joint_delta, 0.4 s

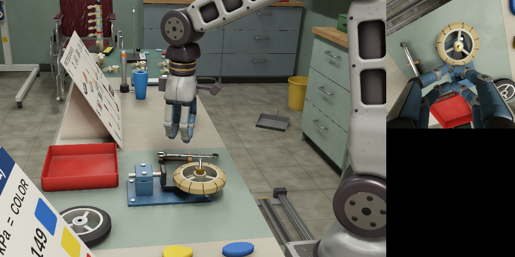R joints 39 6 113 0 62 -106, 655 -270 143, 0 0 -100, 39 92 0, 8, tips 18 -12 146, 18 12 146, -18 5 143, -18 -6 143. Torso joints 219. Camera 805 630 551, -18 -90 -39, -98 18 4

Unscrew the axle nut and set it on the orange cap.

R535613399502486766492t500512495i500483492m500489495r500511495
